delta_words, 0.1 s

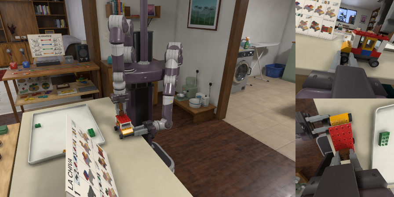R -160 541 1011, 0 100 0, -89 0 -45, 30. L -74 640 943, -89 -1 -46, -46 1 89, 27. Base. Camera 662, 0 41 91, 100 -1 0

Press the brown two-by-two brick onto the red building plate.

R right 1 down 5 near 3 tipaway 0 close 10 L down 1 tipaway 0 close 27 B500500500
